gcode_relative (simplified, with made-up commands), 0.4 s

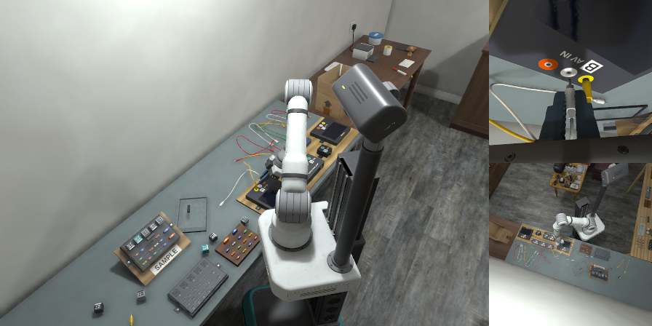R 86 -413 84, 64 -4 -77, 6 100 1, 9. Base. Camera 314 731 1279, -9 -73 -68, -99 16 -4

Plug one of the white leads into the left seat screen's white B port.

G91 G1 X0.3 Y-0.3 Z-8.7 A0.0 B0.0 C0.0 S0.0
